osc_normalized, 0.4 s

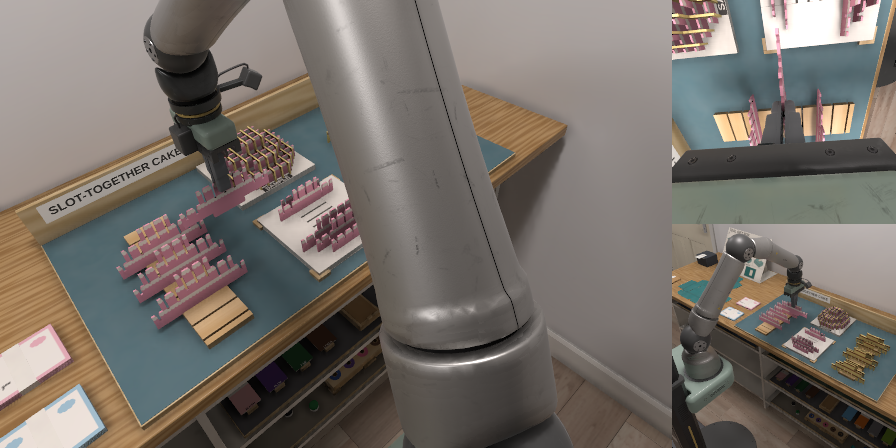R 577 -64 160, 0 0 -100, -100 -2 0, 2. Base. Camera -3 138 600, 59 -42 -69, -64 -77 -8

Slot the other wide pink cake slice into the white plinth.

[-0.132, -0.611, -0.172, 0.000, 0.000, 0.000, 1.00, 0.000, 0.000, 0.000]
